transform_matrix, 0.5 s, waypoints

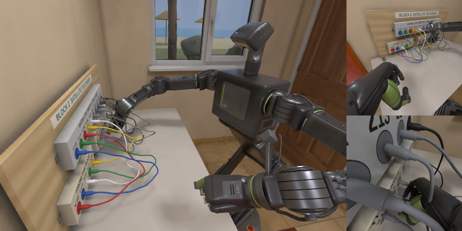R 632 -308 63, 51 2 -86, -29 -94 -20, 2, tips 18 34 106, 20 58 107, 6 44 69, -9 41 62, -21 40 55. L 447 298 189, -29 -50 -82, -87 49 0, 10, tips 17 -29 106, 17 -65 108, 6 -44 74, -10 -40 66, -22 -39 60. Base. Camera 707 536 574, -43 -78 -45, -88 47 3
right matrix: 0.808 -0.287 0.515 0.632 -0.349 -0.937 0.025 -0.308 0.475 -0.199 -0.857 0.063; gripper: 0.002; thumb: 0.018 0.034 0.106; index: 0.020 0.058 0.107; middle: 0.006 0.044 0.069; ring: -0.009 0.041 0.062; little: -0.021 0.040 0.055
left matrix: -0.402 -0.870 -0.286 0.447 -0.712 0.493 -0.499 0.298 0.576 0.003 -0.818 0.189; gripper: 0.010; thumb: 0.017 -0.029 0.106; index: 0.017 -0.065 0.108; middle: 0.006 -0.044 0.074; ring: -0.010 -0.040 0.066; little: -0.022 -0.039 0.060
base: 0.000 0.000 0.000

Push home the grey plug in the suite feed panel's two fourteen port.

right matrix: 0.805 -0.284 0.521 0.611 -0.346 -0.938 0.024 -0.319 0.481 -0.200 -0.854 0.099; gripper: 0.009; thumb: 0.017 0.031 0.107; index: 0.017 0.064 0.107; middle: 0.006 0.044 0.074; ring: -0.010 0.040 0.066; little: -0.021 0.039 0.058
left matrix: -0.402 -0.870 -0.286 0.446 -0.712 0.493 -0.500 0.298 0.575 0.002 -0.818 0.190; gripper: 0.011; middle: 0.006 -0.044 0.073
base: -0.001 0.000 -0.001
